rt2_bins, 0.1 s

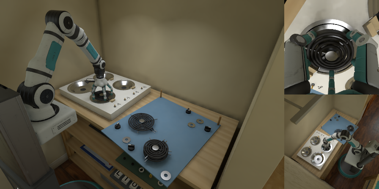R 551 102 80, 1 4 -100, 98 -18 0, 129, tips 0 -74 147, 69 -23 147, 42 58 147, -42 58 147, -69 -23 147. Base. Camera -258 -747 761, 74 44 -51, 52 -85 2

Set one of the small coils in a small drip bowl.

0 128 126 128 128 128 128 71 128 128 128 128 128 128 128 128 128 128 128 128 128 128 128 128 128 128
